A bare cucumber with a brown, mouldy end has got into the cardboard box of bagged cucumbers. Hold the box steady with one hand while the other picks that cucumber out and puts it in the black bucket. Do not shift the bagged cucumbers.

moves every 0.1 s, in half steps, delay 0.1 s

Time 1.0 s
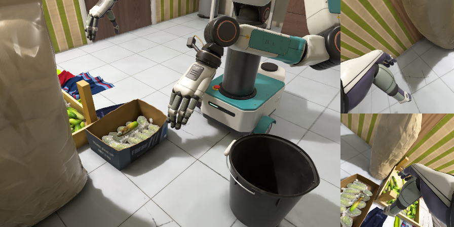C537 R433584496500600500430500429093t515490622i521603619m504605623r487605619l472601598e464503588 L509598381500600500570500571093t515510622i521397619m504395623r487394619l472399598e608564406

hold
R500506500e498502497 L500506500e497514507
R500522500e491502491 L501522502e493540517
R502538499502500499500e484504484 L501542502502500499500e492562523
R502548499e484518484 L501552502e490570524
R500552500e489528488 L500550500e490570524
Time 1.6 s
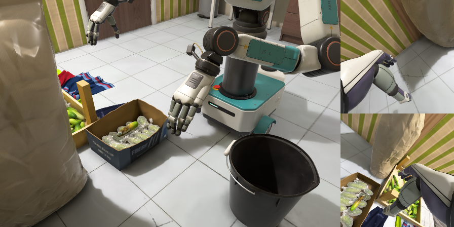C537 R433593496501600501430502429093t515490622i521603619m504605623r487605619l472601598e462506585 L509606381500600501571499571093t515510622i521397619m504395623r487394619l472399598e607576411

R500546500e490524490 L500544500e491566521
R500536500e489514488 L500536500e488562518
R500522500498500501500e491502487 L500522500e488558514
L499504498498500501500e488538514
R500498500 Le492514510
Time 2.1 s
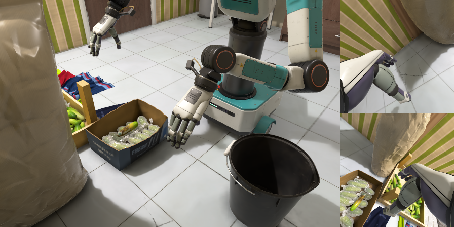C537 R433601496500600500430500429093t515490622i521603619m504605623r487605619l472601598e459508582 L509615380500600500570500571093t515510622i521397619m504395623r487394619l472399598e603592416

hold
hold
hold
R506520498501514502500t500501500i500499500m500499500r500499500l500499500 L498512521501506502500t500499500i500501500m500501500r500501500l500501500
R510540498503528500500t500505500i500496501m500495500r500495500l500497502 L494526543502514503500t500495500i500504501m500505500r500505500l500503502
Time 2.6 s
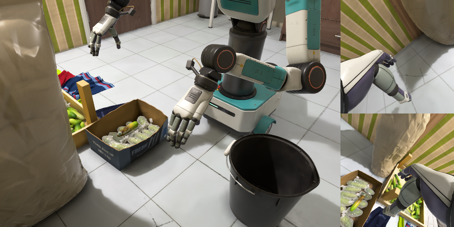C537 R433603496500600501427500432093t515490622i521603619m504605623r487605619l472601598e460512583 L509615382499600501572500570093t515510622i521397619m504395623r487395619l472399598e604592417

R512548496503534500500t500508500i500493502m500492500r500492500l500494503 L489536561502520506500t500492500i500507502m500508500r500508500l500506503
R512546496504534502500t500510500i500491503m500489500r500490500l500493504 L487542572503526508500t500490500i500509503m500511500r500510500l500507504
R512546496504534502500t500511500m500489500r500489500l501494503 L486546578503528508500t500489500m500511500r500511500l501506503
R512544496505534504500t500511500i500494502m500489500r500489500l501494503 L487548582503530508500t500489500i500506502m500511500r500511500l501506503
R512544496505534504500t500510500i500494501m500490500r500490500l501493503e519596479 L485550584506530508500t500489500i500506501m500511500r500511500l501507503
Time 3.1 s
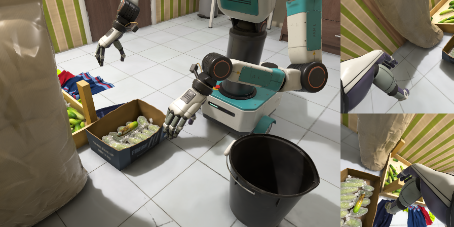C537 R437616495499600504409501459073t515504622i521593622m504591623r488591620l472593603e464542582 L505627402494600504587504550073t515496622i521407622m504409623r488409620l472407603e610595425

R512544496504536502500t500502500m500495500r500496500l500496501 L485550584506530508500t500491500i500509501m500512500r500511500l500509503
R512544496502534503500t500500499i500496501m500497500r500497500l500496501 L487550585504532509500t500493500i500510501m500512500r500511500l500510503
R512544496502534503500t500499500i500495500l500497501 L485548584504532509500t500494500i500511500m500505500r500505500l500510503
R509542496504534502500t500502500m500499500 L487550582506530508500t500495500i500510500m500505500r500505500l500503501
R510542498504534502500m500499500l500499500 L487550582506530508500t500495500i500503500r500503500l500503501
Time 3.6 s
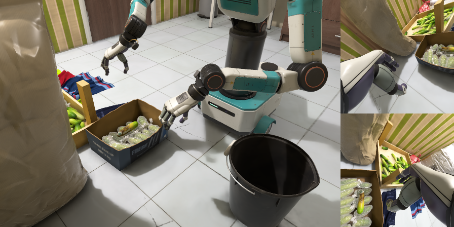C537 R440628494499600508400500492062t515508622i521585623m504585623r488585620l472586605e470565574 L501641426488599511597509522048t515484622i521421623m504423623r488422620l472420607e612597429

R512542496504534502500i500499500m500499500 L485550584504532509500t500496500i500503500l500502500
R512542496504534502500t500508499i500495500m500497499 L484548582504532509500t500499500i500502500
R512544496504534502500t500502500i500500501m500499500 L485548584506530508500t500499500
R512544496503534500500e523544457 L485548584506530508500i500503500m500501500
R509542496503534500500m500501500e521540456 L484550582504532509500t500499500i500501500m500499500
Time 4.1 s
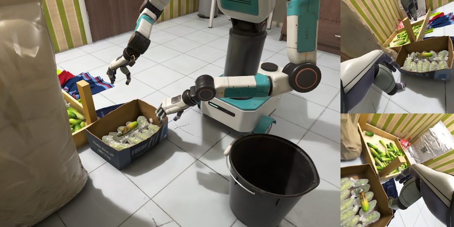C537 R443640493501599511403498526055t515513622i521583623m504583623r488585620l472586605e478580563 L497656450485597519598517493041t515481622i521425623m504425623r488424620l472423607e607598430

R509542496504534502500m500501500e525540456 L484550582504530509500m500499500
R512546496504534502500t500499500e527538454 L486548581506528508500i500499500m500499500
R512544496504534502500 L488542577506528508500
R512544496504534502500 L488538567505524507500
R510544498504534502500 L489534557503520505500
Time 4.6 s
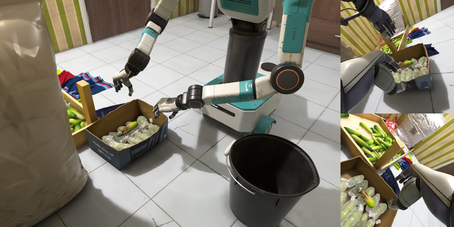C537 R446653492504599514417495556058t515511622i521584623m504584623r488585620l472586605e485590550 L493668472484595527591525468041t515481622i521425623m504424623r488424620l472423607e593598427

R510544498504532502500 L492528547502516503500
R509538496502528503500 L494520536502512503500
R506522498501516502500 L497510520501508502500
hold
hold
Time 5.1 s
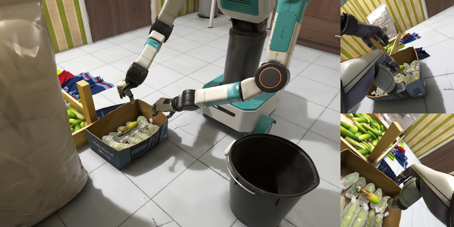C537 R448661492505599515430493571058t515511622i521584623m504584623r488585620l472586605e490595542 L491673480485594530587527459041t515481622i521425623m504424623r488424620l472423607e584596426

hold
R503524500t500501500i500503499m500499500r500499500l500505499 L503516500t500499500i500501500r500501500l500501501
R504552502500498500500i500500499l500503500 L503536498501500502500t500498500m500501500l501503501e474494498
R505574504 L501550494e479506522
R503582505i500498500l500498501 L499554496l500501500
R505582504498498501500t500504500i500500501m500499500l500496501e510508469 L501554502m500501500l500499500
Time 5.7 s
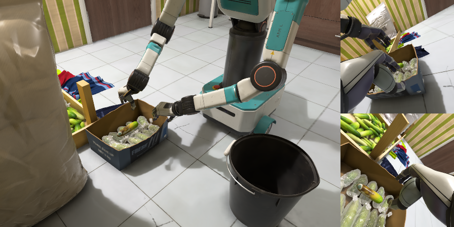C537 R449674492505599515429493570057t515512622i521584623m504583623r488584620l472589604e493597537 L492682479484594531587528460039t515479622i521426623m504425623r488425620l473425608e581598432

R505572504498498501500t500501500i500499500m500500501l500496501 L501548502t500498500i500503500m500502500r500502500l500501500
R503558505500498500500t500499500m500500501 L503540500t500495500i500505500m500505500r500505500l500504500
R504544502t500498500m500501500l500498501 L502532499t500495499i500503500m500501500
R501524502m500500499l500500501 L500518500t500499500i500502500m500501500r500502500l500502500
Lt500499500i500501500m500501500r500501500
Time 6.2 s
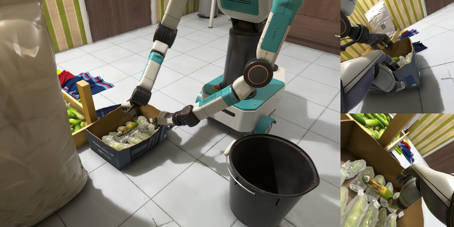C537 R450691493505599515428493570056t515512622i521583623m504583623r488584620l472584606e495598529 L492693479484594531587528460031t515475622i521430623m504428623r488429620l473428608e577600445

R500498500 Lt500496499i500504499m500503499r500501500
Lt500499500i500501500m500502500
Lm500502500
hold
R501508502t500501500i500499500m500499500r500499500l500499500
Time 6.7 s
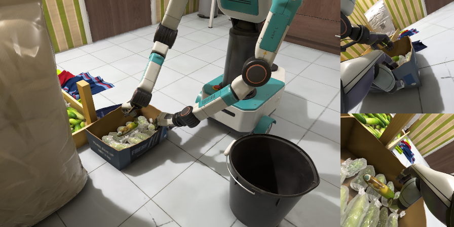C537 R450691493505599515428493570056t515512622i521583623m504583623r488584620l472585606e495598529 L492694479484594530587528460028t515474622i521431623m504431623r488430620l473428608e577600445

R500524503
R501536502
R502538503500502500500r500499500
R501538504t500503500i500497500m500497500r500497500l500501500
R500536503498502501500t500504499i500496500m500499500r500496500l500498501
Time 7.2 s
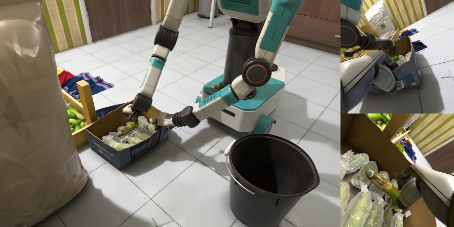C537 R450701494505599515429493570053t515513622i521582623m504582623r488583620l472584606e496598520 L492694479484594530587528460028t515474622i521431623m504431623r488430620l473428608e577600445

R502528503t501513498i500492500m500497500
R501512502500502500500t500501500i500499500l500501500
Rt501504500i500497500l500499500
Rt501509499i500494500m500496500
Rt502515497i500489499m500495499r500494500l500492502
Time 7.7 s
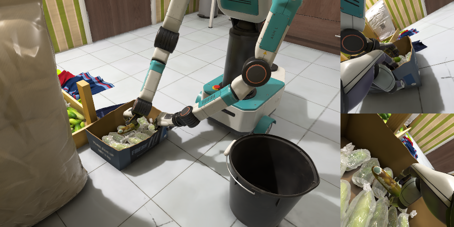C537 R450704494505599514430493571040t515521621i521575623m504578623r488579620l472582606e496597515 L492694479484594530587528460028t515474622i521431623m504431623r488430620l473428608e577600445

Rt502521494i499486498m500492499r500493500l500492501
Rt502520493i499486497m500491498r500491500l501490501
Ri499484497m500492499r500492500l501493500
Ri500483497m500493499l500495500
Rt502518494i500482497r500496500l500496500
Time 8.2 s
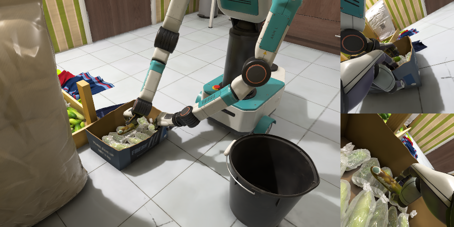C537 R450704495505599515430493571026t515530620i521571623m504571622r488569620l473570607e496597515 L492694479484594530587528460028t515474622i521431623m504431623r488430620l473428608e577600445

Rt502519493m500494498r500497500
Rt502521493i499482496m500493499r500496500l500497500
Rt503522492i499481496m500493499r500495499l500497500
Lt500497500i500504500m500503500r500504500l500505500
Rt503523491m501493498r500495498l500498500 Lt500495500i500506500m500505500r500506500l500506500
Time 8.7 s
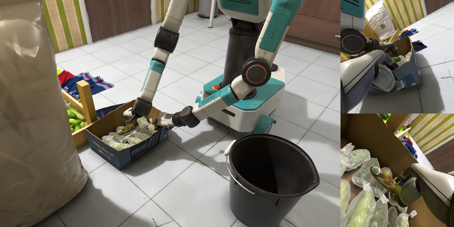C537 R450704494505599515430493571025t516529621i521569623m504569623r487566620l472566607e496597515 L492694479484594530587528460027t515474622i521432623m504432623r488431620l473429608e577600445

Li500506500m500505500r500506500l500506500
Rr500498499 Lt500495500i500506499m500505500r500506500l500505500
Lt500496500i500505499m500505500r500506500l500504500
Lt499496500i500504499m500505500r500504500l500504500
Rt502524491r501500500 Lt499496500m500505500r500500499l500504500
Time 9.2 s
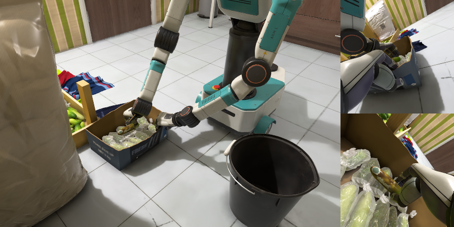C537 R450704495505599515430493571025t516529621i521569623m504569622r487564619l472565607e496597515 L492694479484594531587528459012t515466622i521440622m504440623r487438620l472437608e577600445

Lt500496500m500505500l500504500
Lt500496500i500499500m500501500
Lt500495500m500500499l500499500
Lt500495500i500497501
Lt500495500i500495501
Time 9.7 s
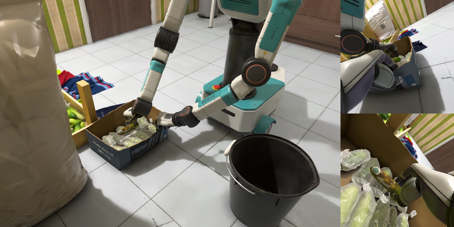C537 R450704494505599515430493571025t516529621i521569623m504569622r488565619l472565607e496597515 L492694479484594530587528459006t515461622i521440622m504440623r488437619l472438608e577600445

Lt500499499m500502500l500501500
Lt500497498i500499500m500503499
hold
Lt501496499i500503500m500504499l500502500
Ll500503500
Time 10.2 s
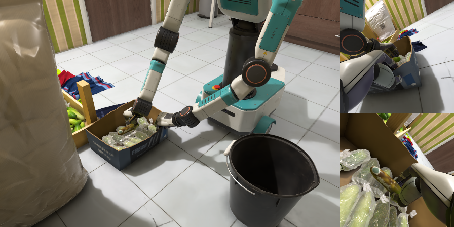C537 R450704494505599515430493571025t516529621i521569623m504569622r488565619l472565607e496597515 L492694479484594530587528459006t515460622i521437623m504441623r487437619l472438608e577600445

hold
Ll501504500
R500494500
R499486498
R499474498
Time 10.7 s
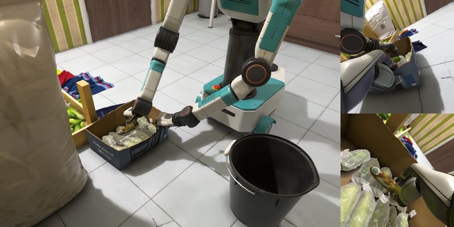C537 R450703494505599515430493571025t516529621i521569623m505569622r488565619l472565607e496598517 L492693479484594530587528459005t515460622i521439622m504441623r488437619l472439608e577600445

R500466500
R500454500
R499438498e490498559
R499422498e485494562
R500412497e487492558
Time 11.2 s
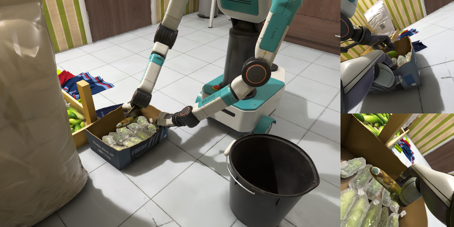C537 R450688494505599514430493571025t516529621i521569623m505569622r488565619l472565607e494598532 L492693479484594530587528459005t515460622i521439622m504441623r488437619l472439608e577600445

R500414497e489490547
R498422497m500493498r499500500e488490535
R498434497e488492525
R499446498e491494519
R500464500e495496511
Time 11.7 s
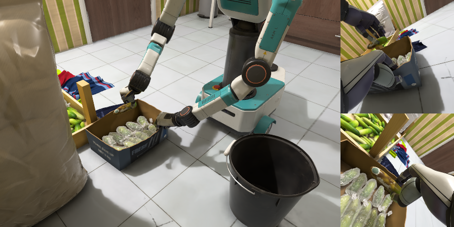C537 R450668493505599514430493571025t515529621i521569623m504569623r487566619l472565607e491595542 L492693479484594530587528459005t515460622i521439622m504441623r488437619l472439608e577601445

R500484500e498498504
Re499500498
hold
hold
R513488491493498493500
R529474482487496485500
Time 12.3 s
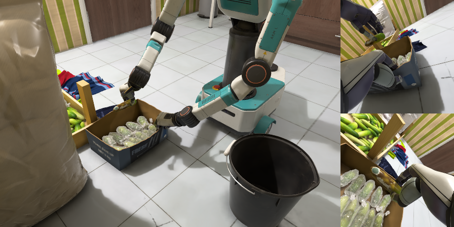C537 R450666493506599514430494571025t515529621i521569623m504569623r487566619l472565607e491595543 L492694479484594530587528459005t515460622i521439622m504441624r488437619l472439608e577600445

R538466481483496480500
R542464480481496477500
R543464477480496475500 L502500499
R543464477480496475500e505496518 Lt500497499l500502500
R540464474480496475500e502498513 Lt500499500m500501500l500501500
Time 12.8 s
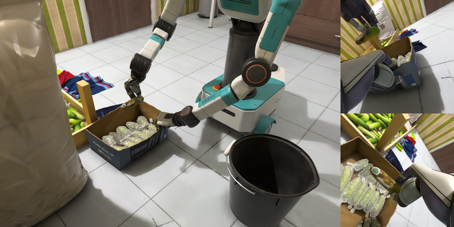C537 R462656486527596497429522567025t515529621i521569623m504569623r487566619l472565607e494594549 L492693479484594530587528459005t515460622i521439622m504441624r488437619l472439608e577600445

R542464476480496475500 Lt500501500m500499500l500499500
R544466476480496475500m500492497 Li500499500r500499500
R543466477480496475500 Lt500501500m500499500r500498500l500498500
R541466478481496477500 Lt500502500i500498501m500499500r500498500l500498500
R539468480482496478500 L500496500t500504500i500496501m500497500r500496500l500498500
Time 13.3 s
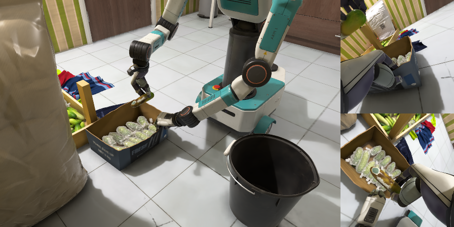C537 R475646479549585481435550557025t515529621i521569623m504569622r487566619l472565607e497595551 L492694479484594530587528459008t515461622i521438623m504440624r487436619l472437608e577601445

R533474481485496479500 L499476498t500509500i500493500m500493499r500493500l500495500
R526480484489498484500 L499454498t500511500i500489501m500491499r500490500l500492500
R514486492493498493500 L504444502t500512500i500487500m500491499r500489500l500490499e520484425
L511442505i500491500r500493500e509474415
Ri500481495r501501501 L516442506501500502500t500499500i500504499m500503500r500503500l500502500e513474428
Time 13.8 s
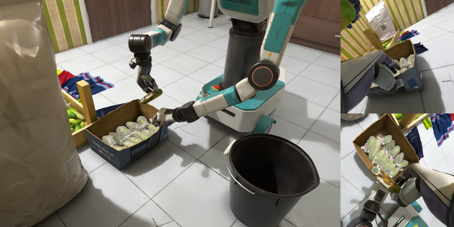C537 R482641475560576474441564549025t515529621i521569623m504569622r487566619l472565607e499596551 L492684479484594530587528459032t515474622i521425624m504429623r487424619l472427608e581597429

L527440510504500502500t501500500i500504499m500501500r500502500l500501500e545492463
R500500500 L538440512505502504500t500503500i500500499m500498500r500498500l500498500e577506495
Rr500498500 L549438510505502504500t500508500i500493500m500492500r500492500l500492499e587506502
L557432511503500505500t500511500i500490500m500490500r500489500l500490498e590498500
L557428509505502507500t500511500i500490500m500489500r500490500l500491498e587492495
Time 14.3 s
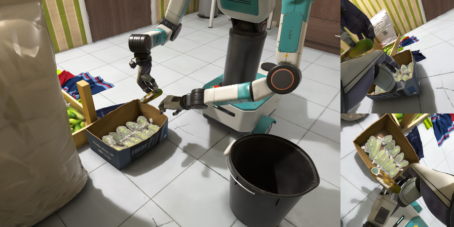C537 R482641475560576474441564549025t515529621i522569623m504569622r488566620l472565607e499596551 L502667482481593533586532459039t515479622i521424623m504426623r487421619l473423607e601596425

L544422501506502508500i500494500m500493500r500494500l500494499e570484485
L518422487506502508500i500498500r500498500
L477430467505502507500r500501500
L445442453505502507500r500502500l500499500
L436448450506502505500r500503500
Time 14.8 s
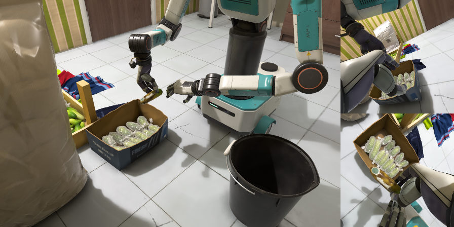C537 R482641475560576474441564549025t515529621i522569623m504568622r488566620l472565607e499596551 L505647478475590536582540459056t515488622i521417623m504417623r487414619l473416606e607592416

L434450448505502507500
L434450451505502507500
Rt500522491m500492497r500498500 L435452456505502507500r500496500
Rt496521491i499479495r500494498 L440456457503500508500m498491501
L444460461503498508500i499493500m499489501
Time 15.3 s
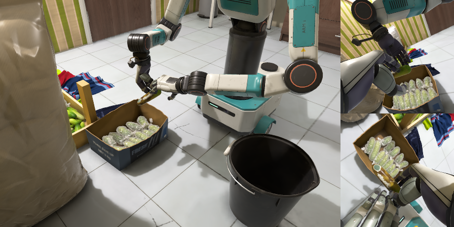C537 R480640475560576473441564550023t522531621i522572623m504568622r488564620l472565607e499596551 L489635465472587541579545459048t515488622i523428623m504423622r488417619l473415606e594585405

Rt494520492i499478495r500498499 L456470472503500505500i499484500m500495500
L475482481i499496500m501500500
Rt499523491i499482496r500497499 L489490491i499500500
Lm500502500
hold
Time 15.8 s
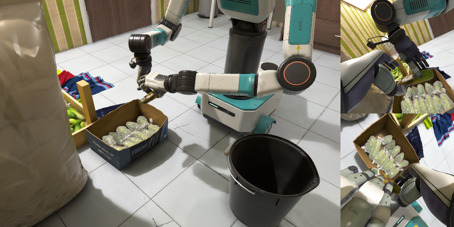C537 R482641475560576474441564549025t514528621i522568623m504568622r487564620l472565607e499596551 L481628459469585542578549460057t515488622i521416623m504416623r488416619l473415606e589584404

hold
Rt502524490r501497499 L495518506495512506500t500498500i500502500m500502500r500502500l500502500
L489536515491524511500t501496499i500501500m500501500
L486542522492526513500t501489498i500505500m500503500
L486542522492520510500t500499500i500501500r500502500l500499500
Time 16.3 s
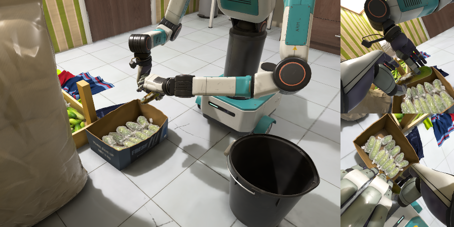C537 R482641475560576474441564549024t515528621i522568623m504568622r487564619l472565607e499596551 L479634462469585542570551449053t515486622i521418623m504418623r488418619l473417606e585588410

L488540521495512506500t500501500m500501500r500503500
L487534516t500494500i500504500m500503500l500502501
L492520510t500501500i500501500m500501500l500498499
L496504505t500495500i500503500m500502500l500501500
L498498501498500501500t500504500i500499500m501500500l500502500
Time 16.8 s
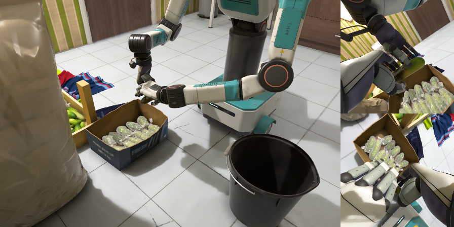C537 R482641475560576474441564549024t515528621i522568623m504568622r487564619l472565607e499596551 L476642466469585543563552443045t515481622i521422623m504421623r488420619l473416606e580591416

Li500502500m500502500r500502500l500501500
L502498499t500499500i500505500m500505500r500505500
Ll499500500
Li500506500m500505500r500505500l499499500
Lt500497500i500507500m500505500r500505500
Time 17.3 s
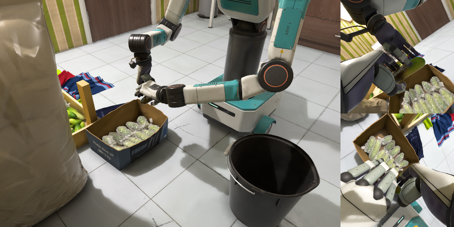C537 R482641475560576474441564549024t515528621i522568623m504568622r487564619l472565607e499596551 L476642466468585542563552442040t515480622i521426623m504426623r488425619l472418606e580591416

Lt500497500i500507500m500505500r500505500
Lt500497500i500507500m500505500r500505500
Lt500496500i500503500m500505500r500505500l500501500
Lt499500500i500501500m500505500r500505500
Rt502525490m501493498r500498500 Lt499501500m500505500r500505500
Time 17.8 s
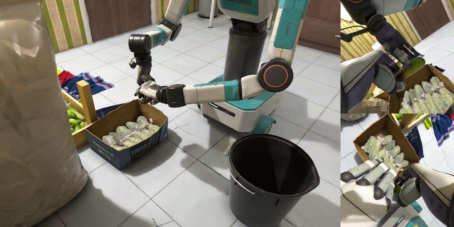C537 R482641475560576474441564549024t515528621i522568623m504568622r487564619l472565607e499596551 L476642466468585542563552442031t515478622i521432623m504433623r488432619l472417606e580591416

Lm500505500r500505500l500499500
Lm500505500r500505500l500501500
Lt501489498i500510499m500502499r500505500l500504501
Lt502479495i500515497m500504498l500508502
Rt503525490r501496499 Lt502477493i500515496m500505497l500510502
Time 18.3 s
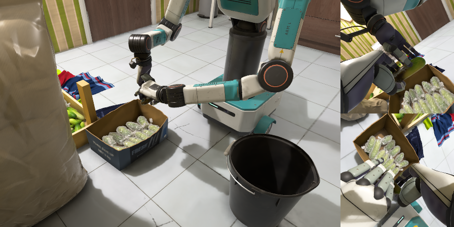C537 R482641475560576474441564549024t515528621i522568623m504568622r487564620l472565607e499596551 L476642466468585542563552442028t515478622i521434623m504437623r488439619l472419606e580591416

Lt502477493i499516496m500507497r500503499l500511501
Lt502477493r500504499l501511500
Li499516496l500511500
Lt502476492i500517496l500510500
Lr500504499
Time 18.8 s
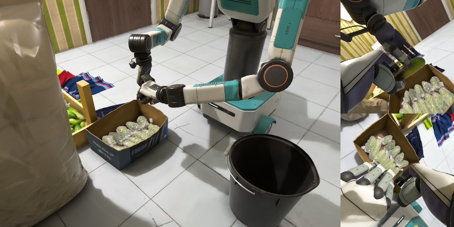C537 R482641475560576474441564549025t515528622i522568623m504568622r488564620l472565607e499596551 L476642466469585542563552442025t515476622i521435623m504438622r487441619l472436608e580591416

Lt502475492
Rt501513496i499491498m500497499r500499500 Lt503473490i499518495m501507497
Rt500501500i500499500m500501500r500501500 Lt503470488i498519494r501504498
Rt500499500i500501500l500501500
Rm500501500r500501500
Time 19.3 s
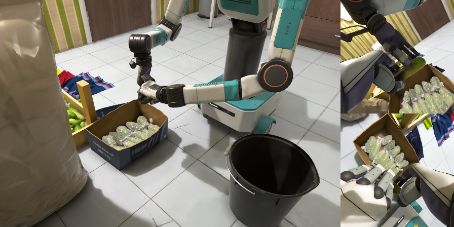C537 R482641475560576474441564549027t515526622i522569623m504569622r488565620l472565607e499596551 L476642466469585542563552442024t515476622i521436623m504438622r487442619l472441608e580591416

Rt500500499i500501500m500501500r500501500l500502500 Li500519495
Ri500501500m500501500r500502500l500502500
Rt500495500i500505500m500504500r500505500l500506500
Rt500492500i500507499m500508500r500511500l500511500
Rt500489500i500509499m500511500r500513500l501511499 Lt503469488i499517495m500506498r500502499
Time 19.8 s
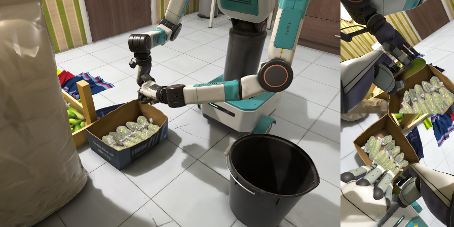C537 R482641475560576474441564549033t515524622i522573623m504572623r488568620l472569608e499596551 L476642466469585542563552442024t515477622i521437623m504439622r488442619l472441608e580591416

hold
Rt500496500i499503500m500504500l500506499
Rm499500500
Rm500499500
hold
